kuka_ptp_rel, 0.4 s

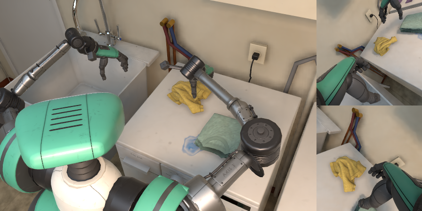R joints 109 29 -95 89 -115 65 -122, 618 -28 1019, 8 1 -100, 98 18 8, 77, tips 15 1 125, 21 93 126, 4 93 125, -12 93 122, -27 95 107. L joints 71 68 -41 105 85 -78 2, 522 286 1053, 0 0 -100, -86 50 0, 77, tips 15 -1 125, 21 -92 125, 4 -94 125, -12 -93 121, -28 -94 107. Torso joints 232. Base. Camera -187 -399 1831, 57 40 -71, 49 -86 -9

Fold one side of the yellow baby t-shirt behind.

R: PTP_REL {A1 -2.85, A2 -0.10, A3 -0.82, A4 -5.34, A5 -0.39, A6 -5.53, A7 -5.40}
R: GRIP(68.8)
R: SET_thumb({thumb_x 0.1, thumb_y 0.8, thumb_z -1.4})
R: SET_index({index_x 0.0, index_y -2.2, index_z -0.4})
R: SET_middle({middle_x 0.0, middle_y -1.2, middle_z 0.0})
R: SET_ring({ring_x 0.0, ring_y -1.4, ring_z 0.0})
R: SET_little({little_x 0.1, little_y -1.3, little_z 0.6})
L: PTP_REL {A1 2.46, A2 -7.30, A3 -4.19, A4 -5.40, A5 -1.87, A6 0.92, A7 -3.82}
L: GRIP(68.7)
L: SET_thumb({thumb_x 0.0, thumb_y 4.7, thumb_z -1.0})
L: SET_index({index_x 0.0, index_y -2.5, index_z -0.3})
L: SET_middle({middle_x 0.0, middle_y 0.5, middle_z 0.0})
L: SET_ring({ring_x 0.0, ring_y 1.6, ring_z 0.0})
